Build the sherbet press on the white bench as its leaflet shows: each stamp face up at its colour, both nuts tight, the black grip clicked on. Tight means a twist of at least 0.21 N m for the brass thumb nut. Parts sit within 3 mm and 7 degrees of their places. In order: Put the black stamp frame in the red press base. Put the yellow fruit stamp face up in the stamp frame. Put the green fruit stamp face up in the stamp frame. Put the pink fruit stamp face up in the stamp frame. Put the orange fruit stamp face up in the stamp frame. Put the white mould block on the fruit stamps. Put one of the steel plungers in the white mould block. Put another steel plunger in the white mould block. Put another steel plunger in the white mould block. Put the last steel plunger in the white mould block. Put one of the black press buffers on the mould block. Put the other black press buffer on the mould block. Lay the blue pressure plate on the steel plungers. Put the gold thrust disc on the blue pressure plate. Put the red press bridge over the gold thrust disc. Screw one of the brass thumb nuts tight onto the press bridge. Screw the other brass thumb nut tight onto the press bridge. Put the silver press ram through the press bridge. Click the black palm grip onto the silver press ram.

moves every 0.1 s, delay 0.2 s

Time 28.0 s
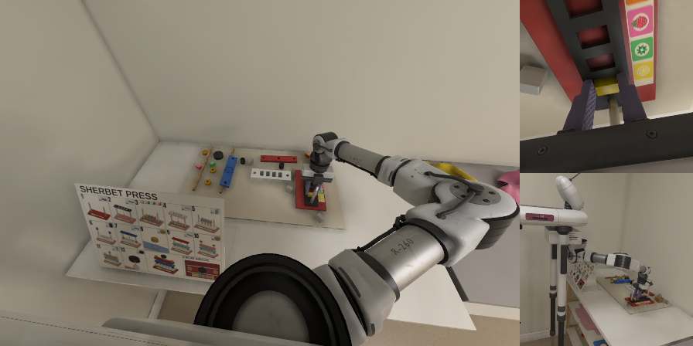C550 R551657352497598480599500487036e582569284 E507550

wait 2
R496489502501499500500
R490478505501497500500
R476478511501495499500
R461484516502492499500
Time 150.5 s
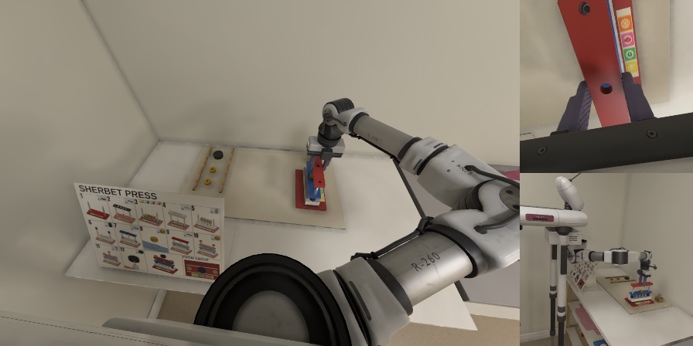C550 R552629361500600500599500488036e584561277 E507550

R500504500
R500505500
R500505500
R500505500
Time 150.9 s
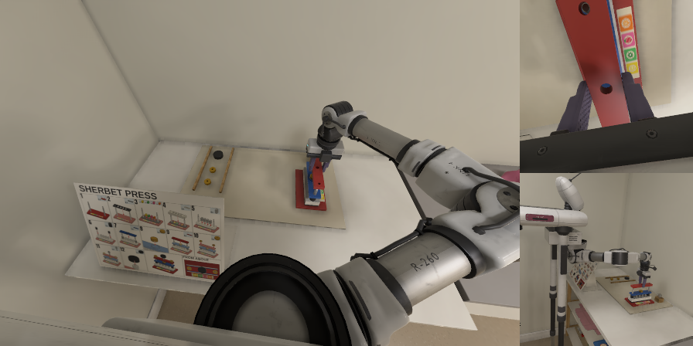C550 R552631361500600500599500488036e584562277 E507550

R500505500
R500505500
R500504500
R500504500
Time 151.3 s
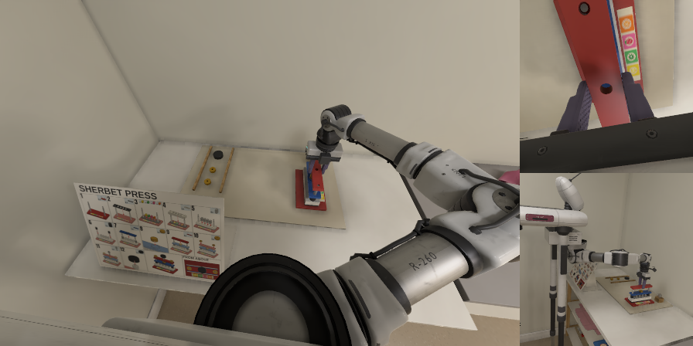C550 R552633361500600500599500488036e584563278 E507550

R500505500
R500504500
hold
hold
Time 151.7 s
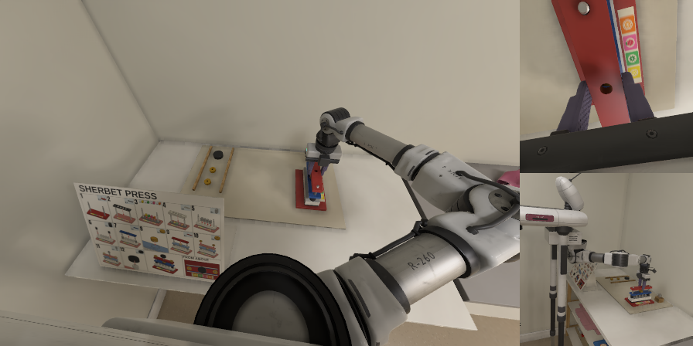C550 R552636361500600500599500488036e584564278 E507550

R500500500500500500510
R500500500500500500509
hold
hold
hold
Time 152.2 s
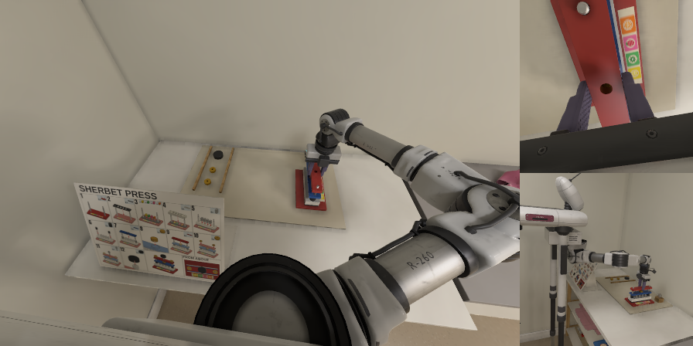C550 R552636361500600500599500488046e584564278 E507550

hold
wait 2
R496489500500496500500
R489479501500491500500
R474481502500480500500
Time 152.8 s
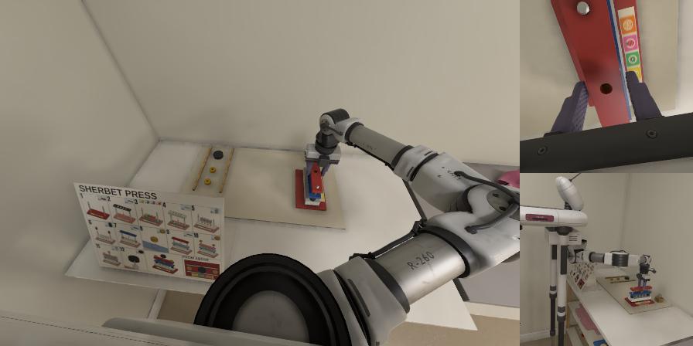C550 R551634361500600500600500490045e584563278 E507550

R460490503500469500500
R456496504500464500500
R456499504500463500500
R455501504500464500500
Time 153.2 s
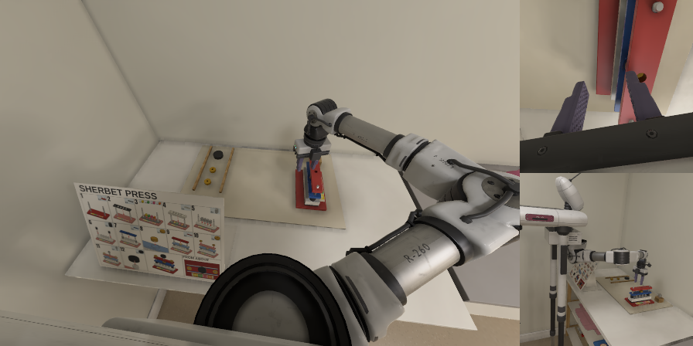C550 R537629362500600500595500531045e581561284 E507550

R455503504500464500500
R455504504500464500500
R455505504500464500500
R455505504500464500500
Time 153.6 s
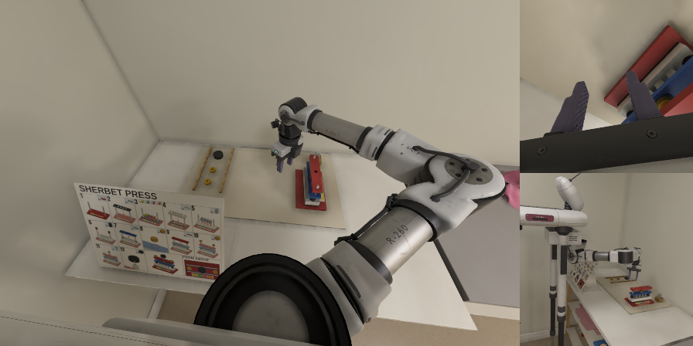C550 R517630364500600500565500576045e575563296 E507550

R455506504500464500500
R456507503500463501500
R456507503500463501500
R456508504500464500500
